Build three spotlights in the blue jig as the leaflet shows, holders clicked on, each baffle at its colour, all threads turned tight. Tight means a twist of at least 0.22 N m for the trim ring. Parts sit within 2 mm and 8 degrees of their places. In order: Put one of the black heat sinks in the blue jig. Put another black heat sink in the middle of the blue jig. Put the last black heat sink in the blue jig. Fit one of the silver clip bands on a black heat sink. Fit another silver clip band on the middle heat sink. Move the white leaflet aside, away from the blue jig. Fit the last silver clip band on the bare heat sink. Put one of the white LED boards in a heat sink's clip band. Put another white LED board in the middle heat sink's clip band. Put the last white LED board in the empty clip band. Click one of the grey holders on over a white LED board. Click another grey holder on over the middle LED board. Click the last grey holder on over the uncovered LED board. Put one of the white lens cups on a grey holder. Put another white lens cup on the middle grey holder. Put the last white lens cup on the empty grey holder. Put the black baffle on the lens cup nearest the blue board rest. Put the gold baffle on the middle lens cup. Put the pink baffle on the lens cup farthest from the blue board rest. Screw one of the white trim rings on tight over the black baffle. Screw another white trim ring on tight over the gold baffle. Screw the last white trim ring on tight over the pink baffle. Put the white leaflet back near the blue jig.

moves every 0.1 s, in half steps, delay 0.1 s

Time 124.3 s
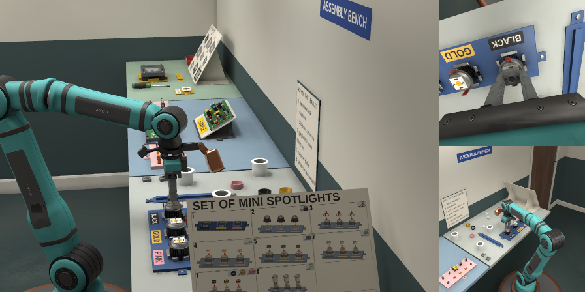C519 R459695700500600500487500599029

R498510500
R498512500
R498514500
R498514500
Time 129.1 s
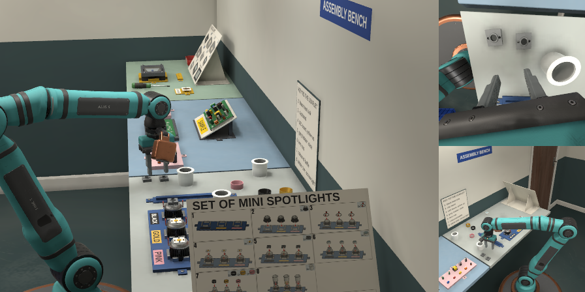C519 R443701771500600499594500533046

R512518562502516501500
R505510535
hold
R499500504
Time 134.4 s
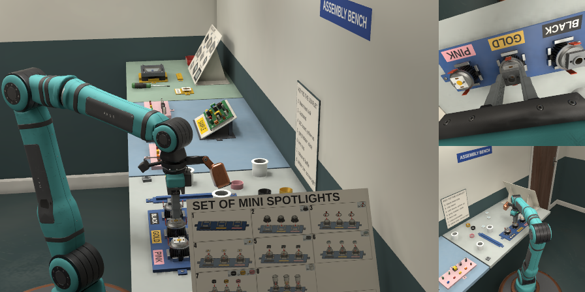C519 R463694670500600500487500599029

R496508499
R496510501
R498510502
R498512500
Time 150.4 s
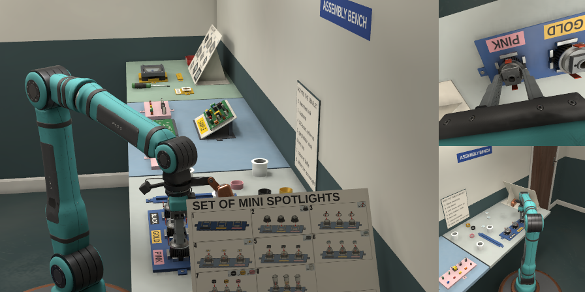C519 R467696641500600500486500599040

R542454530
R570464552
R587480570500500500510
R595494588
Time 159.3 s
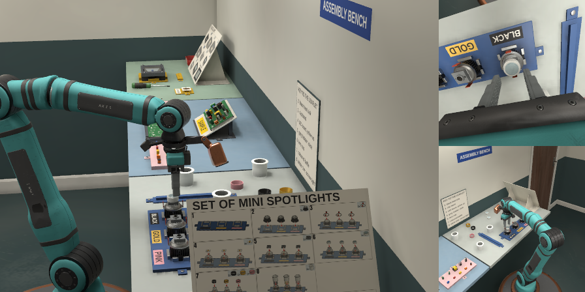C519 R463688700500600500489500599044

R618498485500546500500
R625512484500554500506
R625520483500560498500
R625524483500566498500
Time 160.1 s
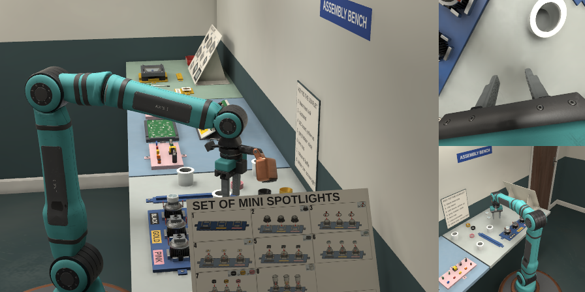C519 R505693694500600500555500584050

R623532485500562500500
R620532484499556499500
R610530487500546497500
R597528489500536497500
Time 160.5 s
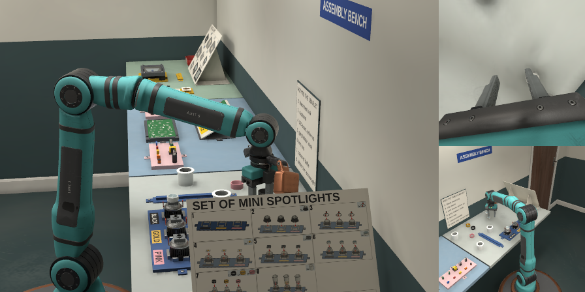C519 R528700691499600500583501555050

R572526493499522497500
R547522495
R522514498
R506506501500500500500
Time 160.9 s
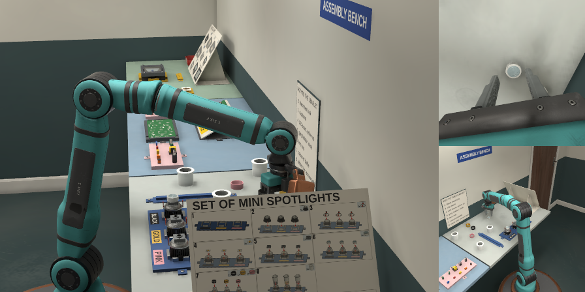C519 R538704690500600500588500547050

R499500502500500500500
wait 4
R499496502
hold
hold
hold
R496508503
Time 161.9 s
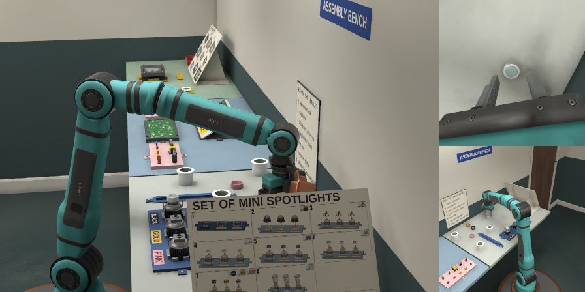C519 R539704690500600500588500547050

R496518503
R496526503
R496528503
R497526501
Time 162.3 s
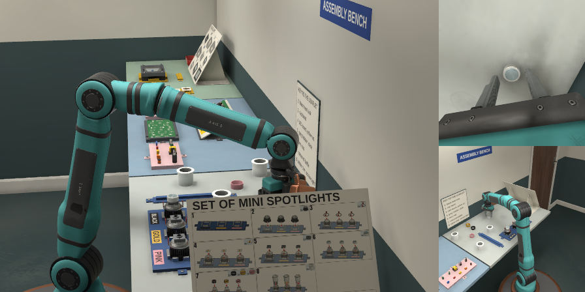C519 R539708690500600500588500547050

R499520502
hold
hold
hold
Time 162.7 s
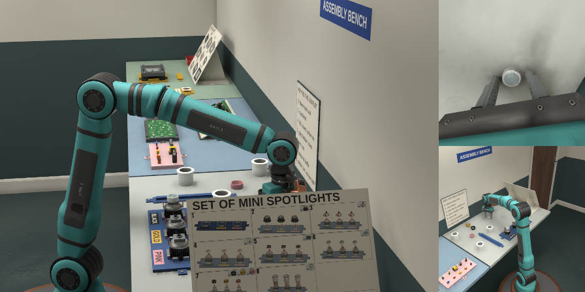C519 R539711690500600500588500547050

R497498501500500500475
hold
hold
hold
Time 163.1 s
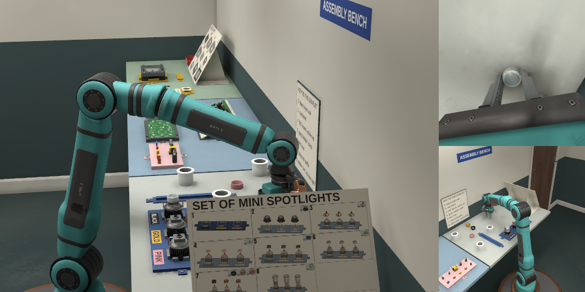C519 R539711690500600500588500547033

hold
hold
R497480501500500500504
R493460501
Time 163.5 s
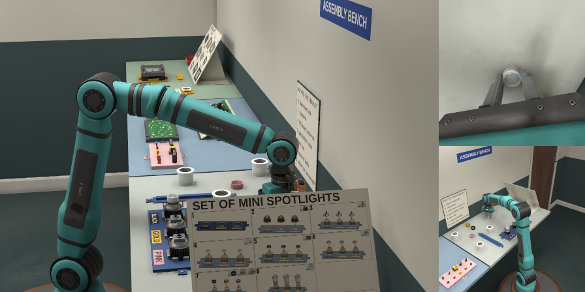C519 R539711690500600500588500547032

R480432496500494500500
R459414492500486500500
R432412483500476500500
R406426478500468500500
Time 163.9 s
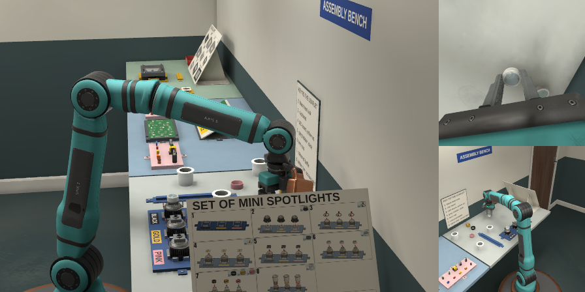C519 R535700689500600500586500551032

R389442473500464500500
R381456470500460500500
R381466470500458500500
R381474471500456500500
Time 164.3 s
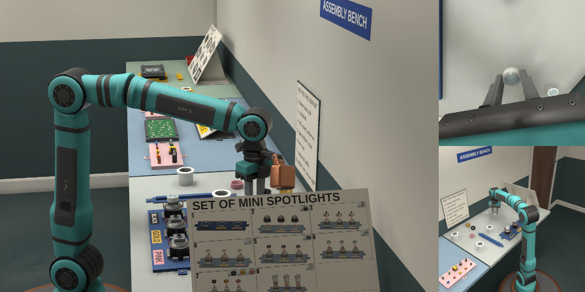C519 R516691684500600501572499569032

R383480472499456501500
R382482472498456501500
R379486471498456501500
R376488470500456500500
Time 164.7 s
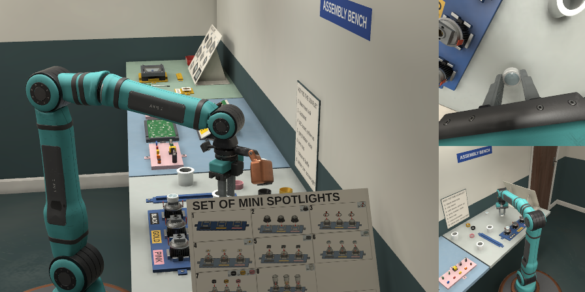C519 R494687679500600500548500587032

R373492470500460500500
R375498470500464500500
R386508472498470501500
R401516476498476501500
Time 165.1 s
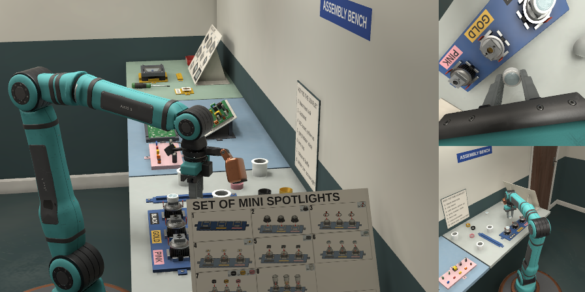C519 R475687674500600501530499596032

R430524482498484501500
R456526488
R478518495
hold
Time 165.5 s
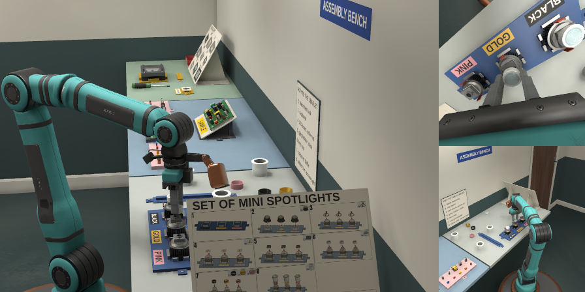C519 R463691671500600500521500598032

hold
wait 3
R500498498
hold
hold
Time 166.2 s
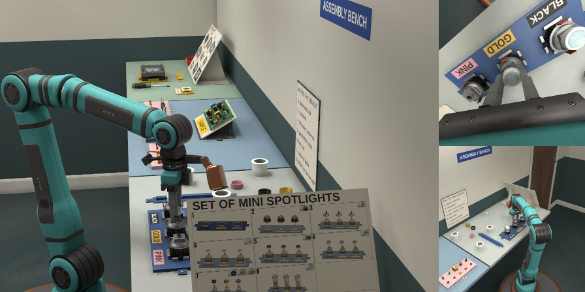C519 R463692671500600500521500598032

hold
R498502500
R498506500
R498510500
R498510500
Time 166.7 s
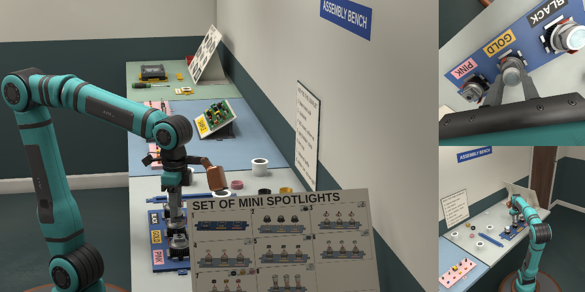C519 R463692671500600500521500598032

R498512500
R498510500
hold
R498502500
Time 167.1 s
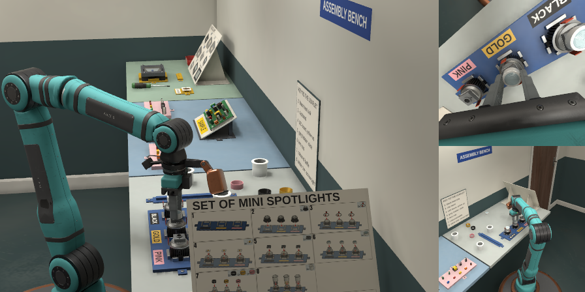C519 R463695671500600500521500598032

hold
hold
R498500500500500500512
hold
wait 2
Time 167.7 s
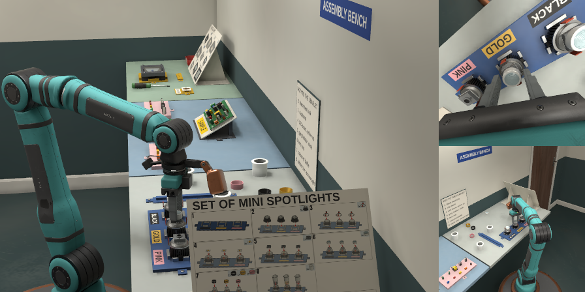C519 R463695671500600500521500598044

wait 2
R498482500
R502468500
R523456501500492500500
R550456506500480502500
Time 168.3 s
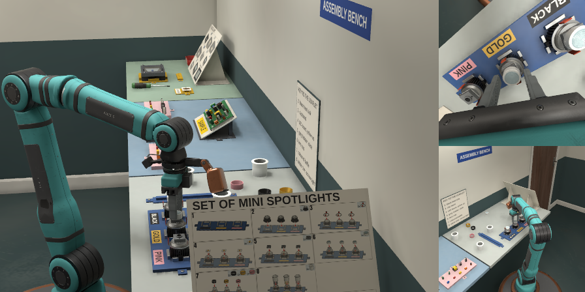C519 R463693671500600500521500598044

R586468509500456502500
R611484510501432504506
R622498511500414504500
R620508510500406504500
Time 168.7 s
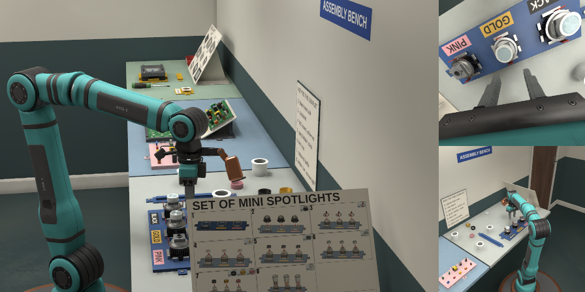C519 R476687672499600500499500600050

R612512512499404504500
R606514510499402504500
R600516509496402503500
R598516510496402502500
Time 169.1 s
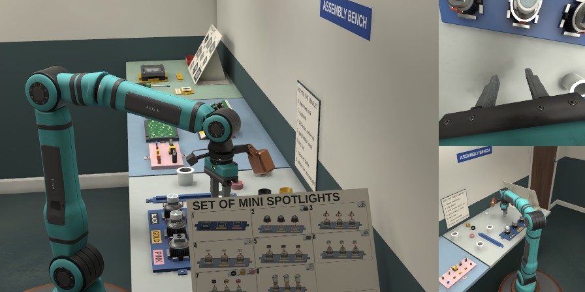C519 R498689674496600497438500579050

R595516510496402502500
R596516509497402502500
R594518509497402502500
R597518509496402500500
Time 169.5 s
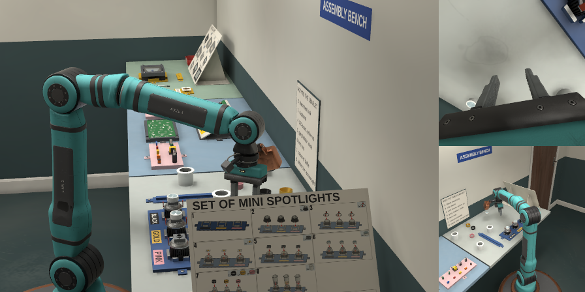C519 R513692675497600493407500538050

R602520509496402499500
R607520512494402498500
R615522513494404497500
R620524514495406497500
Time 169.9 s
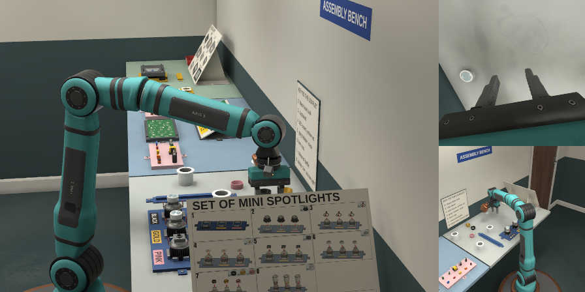C519 R534696677503599490404500472050

R620526514497416497500
R611526513498430496500
R585526512497454498500
R557522508497476497500
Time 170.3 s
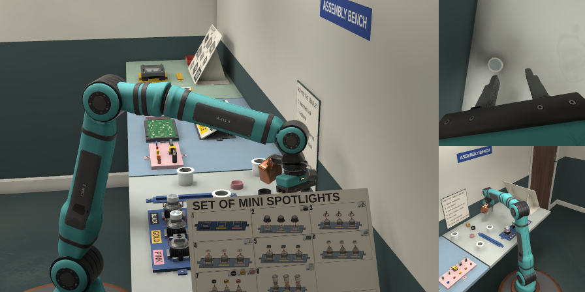C519 R552701678508599491425500433050

R528512505499490499500
hold
R501498502
hold
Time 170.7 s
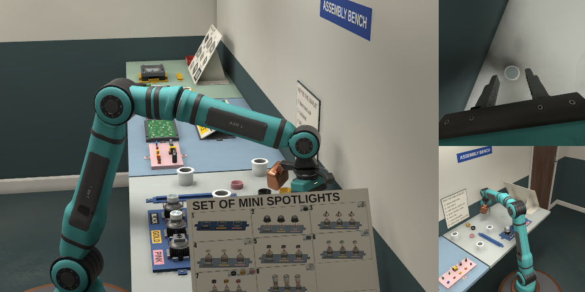C519 R560704679510599491433500425050

hold
R498508501
R497520500
R497528500
R496530501
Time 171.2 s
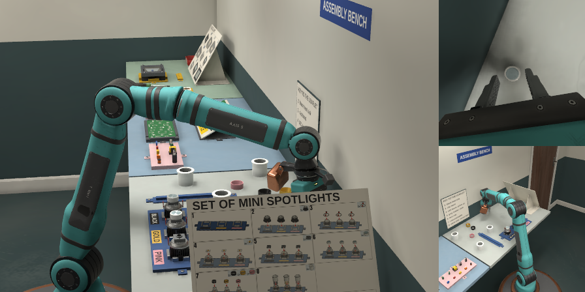C519 R560706679510599491433500425050

R497526503
R497520503
R498510501
hold
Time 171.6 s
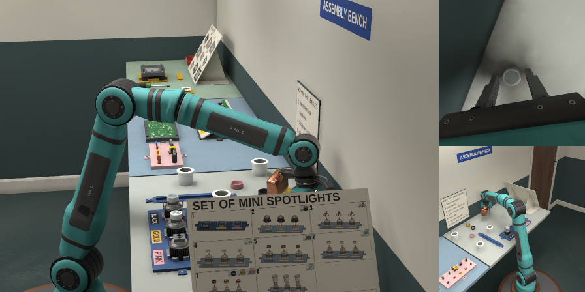C519 R559711679510599491433500425050

hold
R498498501500500500475
hold
hold
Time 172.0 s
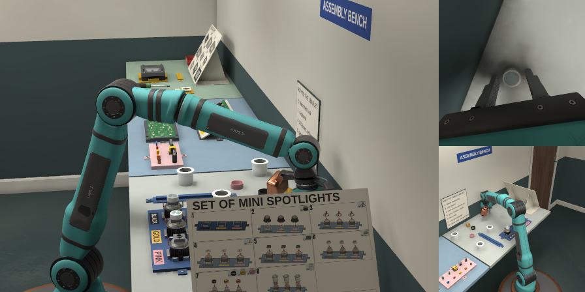C519 R560711679510599491433500425047

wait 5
R497496503
hold
hold
R496478501
R492458499500502500500
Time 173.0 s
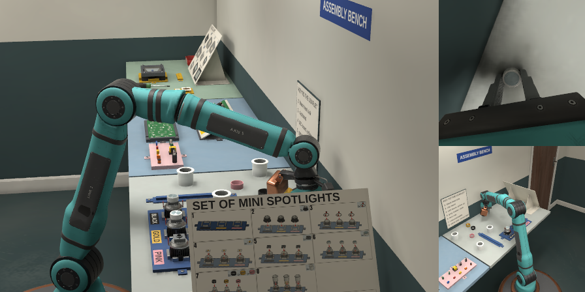C519 R559711680510599491433500425033

R472430491500512500500
R451412481500522500500
R420414468499536498500
R397430458500546500500
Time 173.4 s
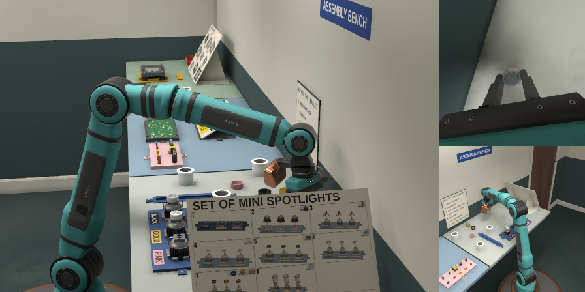C519 R552698676509599490425500433033

R384448453500554500500
R377460450500560500500
R374470449500566500500
R372474450499570502500
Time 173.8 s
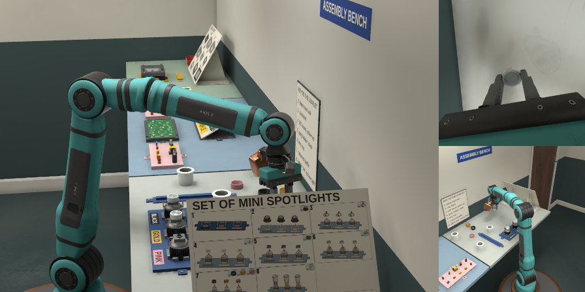C519 R535691669506599488409501458033

R370478447499572502500
R372482449499574502500
R370484449500574502500
R370486449500574500500
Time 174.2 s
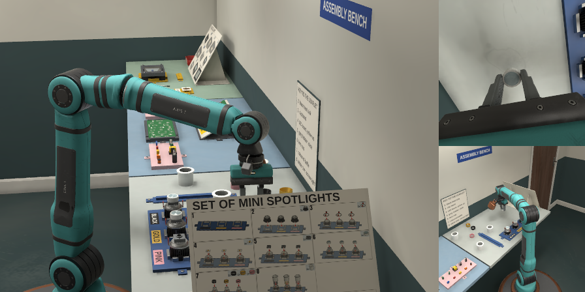C519 R513688660500599487400500501033

R369490450500570500500
R371492450498568500500
R371494449499562502500
R372500449499556503500
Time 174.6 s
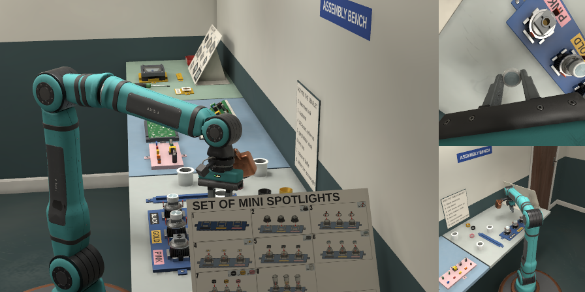C519 R488687650494599488411500546033

R380508454498546501500
R395516460498536501500
R424522471498522501500
R453524480
